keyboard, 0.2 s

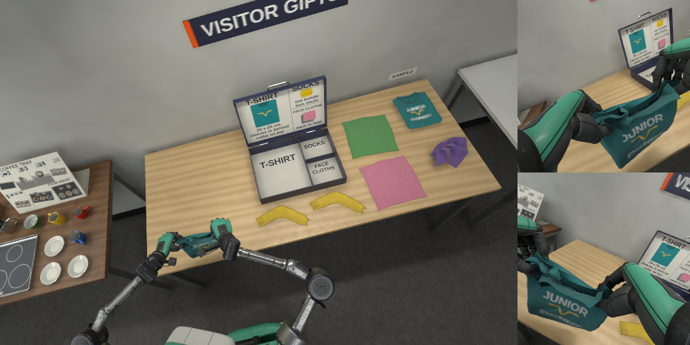R -375 1178 360, -38 92 9, -25 -20 95, 4, tips 16 33 126, 25 52 126, 8 53 127, -12 48 122, -28 49 109. L -512 1179 326, 31 92 24, 15 20 -97, 4, tips 15 -33 126, 21 -52 126, 3 -52 126, -13 -48 122, -28 -49 109. Base. Camera 2270, -14 87 47, 99 16 0

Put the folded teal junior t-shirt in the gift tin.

R> x4 L> x4 B 24 -34 0.1
